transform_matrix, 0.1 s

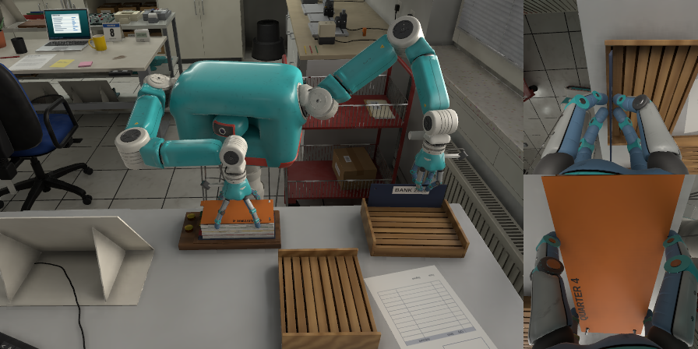R 377 71 823, 3 1 -100, -83 56 -2, 126, tips 0 -81 118, 83 0 116, 0 83 117, -81 0 118. L 205 611 863, 1 0 -100, 60 80 1, 14, tips 0 14 124, 14 0 123, 0 -14 123, -14 0 123. Base. Camera 1230 325 1583, -80 -17 -57, -19 98 -2
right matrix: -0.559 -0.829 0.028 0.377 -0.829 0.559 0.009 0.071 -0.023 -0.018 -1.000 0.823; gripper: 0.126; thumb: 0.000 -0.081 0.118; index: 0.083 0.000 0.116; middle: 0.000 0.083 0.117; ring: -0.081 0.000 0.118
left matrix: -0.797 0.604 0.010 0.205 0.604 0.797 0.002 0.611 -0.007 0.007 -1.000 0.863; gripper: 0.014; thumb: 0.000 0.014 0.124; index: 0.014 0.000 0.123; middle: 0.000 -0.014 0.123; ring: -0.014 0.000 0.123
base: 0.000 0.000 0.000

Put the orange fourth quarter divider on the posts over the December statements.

right matrix: -0.558 -0.830 0.026 0.377 -0.830 0.558 0.008 0.071 -0.021 -0.017 -1.000 0.825; thumb: 0.000 -0.083 0.117; index: 0.084 0.000 0.115; middle: 0.000 0.084 0.116; ring: -0.082 0.000 0.117
left matrix: -0.797 0.604 0.009 0.205 0.604 0.797 0.001 0.611 -0.007 0.007 -1.000 0.863; gripper: 0.005; thumb: 0.000 0.008 0.124; index: 0.010 0.000 0.123; middle: 0.000 -0.011 0.123; ring: -0.011 0.000 0.123
